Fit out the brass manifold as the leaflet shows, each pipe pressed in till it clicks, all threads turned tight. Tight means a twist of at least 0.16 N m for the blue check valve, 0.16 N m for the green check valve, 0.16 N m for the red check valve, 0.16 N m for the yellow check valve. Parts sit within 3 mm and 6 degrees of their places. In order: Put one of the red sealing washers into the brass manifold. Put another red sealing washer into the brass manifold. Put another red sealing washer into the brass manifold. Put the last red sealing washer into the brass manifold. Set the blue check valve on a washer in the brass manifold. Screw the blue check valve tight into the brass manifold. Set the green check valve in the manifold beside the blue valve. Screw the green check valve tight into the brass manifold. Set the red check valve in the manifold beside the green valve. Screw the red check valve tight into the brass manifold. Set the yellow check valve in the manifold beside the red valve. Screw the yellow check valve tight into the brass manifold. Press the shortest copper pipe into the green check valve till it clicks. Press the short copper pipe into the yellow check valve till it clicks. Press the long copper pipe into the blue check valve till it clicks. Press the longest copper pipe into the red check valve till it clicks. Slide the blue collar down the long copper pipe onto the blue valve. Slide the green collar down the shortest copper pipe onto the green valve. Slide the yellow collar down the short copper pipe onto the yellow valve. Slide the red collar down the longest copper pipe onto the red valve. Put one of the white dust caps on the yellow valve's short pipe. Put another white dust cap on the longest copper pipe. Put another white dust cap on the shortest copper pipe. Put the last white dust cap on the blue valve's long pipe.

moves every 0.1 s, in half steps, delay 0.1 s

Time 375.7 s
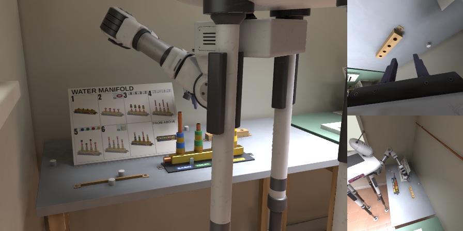C514 R527586605513584553403500522040e456507522

R492550599500400500500e563598631
R487554596499400502500e591562621
R478550592501402503500e602556608
R467552586501402503500e605560594
R456552577499404502500e602558577
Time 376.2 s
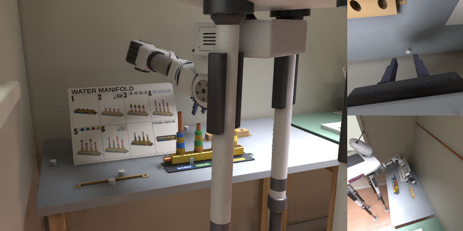C514 R523598630467584543421501439040e477527551

R451548569499410502500
R456540556499422502500e596546549
R464534544499436502500
R478520525499462502500
R492510507499486502500
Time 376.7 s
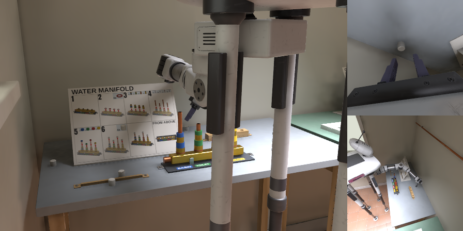C514 R512608646447584511480500402040e500539563

hold
hold
hold
hold
R499526502
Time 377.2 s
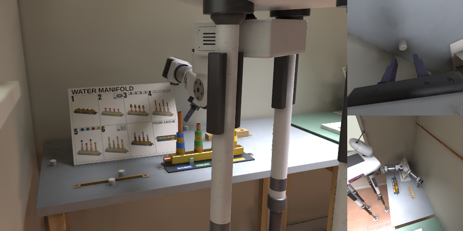C514 R511609646447584510483500402040e500539563

R496552503
R496558503
R499544502
R500524500
hold
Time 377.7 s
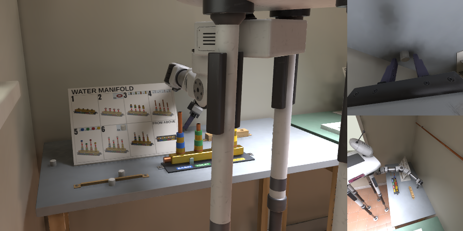C514 R511620647446584509482500402040e502545564

hold
hold
R500500500500500500460
hold
hold
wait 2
